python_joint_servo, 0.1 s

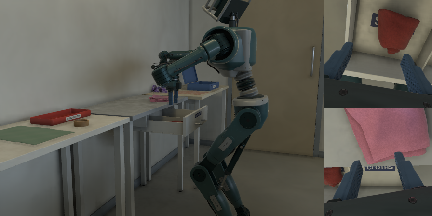R joints 84 42 -87 83 -89 86 32, 526 -219 888, -3 8 -100, 16 -98 -9, 50. L joints 58 31 -76 119 64 -99 83, 343 75 821, 1 -1 -100, 0 -100 1, 75. Torso joints 355. Base. Camera -267 1683 1048, 39 -91 -15, -92 -39 0
right.servo_j([1.468, 0.725, -1.522, 1.450, -1.562, 1.508, 0.562])
right.gripper.move(0.050)
left.servo_j([1.010, 0.535, -1.331, 2.082, 1.112, -1.727, 1.449])
left.gripper.move(0.075)
torso.move(0.355)
base.move(0.000, 0.000, 0.000)

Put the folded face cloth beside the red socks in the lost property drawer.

right.servo_j([1.440, 0.731, -1.514, 1.311, -1.554, 1.485, 0.316])
left.servo_j([1.026, 0.650, -1.277, 2.168, 1.181, -1.750, 1.416])
